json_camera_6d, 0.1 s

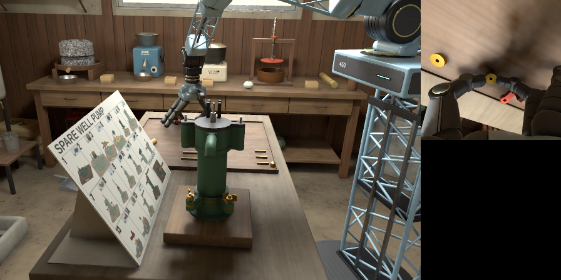R -76 -78 1501, -1 93 37, -92 13 -36, 19, tips 0 -22 159, 30 124 157, 0 20 161, -30 122 160. Base. Camera 1392, 2 -93 -37
{"arm": {"position": [-0.076, -0.078, 1.501], "rotation": [0.388, 0.349, -0.853, -0.922, 0.135, -0.364], "gripper": 0.019, "thumb": [0.000, -0.022, 0.159], "index": [0.030, 0.124, 0.157], "middle": [0.000, 0.020, 0.161], "ring": [-0.030, 0.122, 0.160]}, "base": [0.000, 0.000, 0.000]}

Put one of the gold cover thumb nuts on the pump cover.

{"arm": {"position": [-0.076, -0.077, 1.502], "rotation": [0.387, 0.349, -0.853, -0.922, 0.135, -0.363], "gripper": 0.003, "thumb": [0.000, -0.020, 0.157], "index": [0.030, 0.119, 0.162], "middle": [0.000, 0.015, 0.158], "ring": [-0.030, 0.121, 0.160]}, "base": [0.000, 0.000, 0.000]}
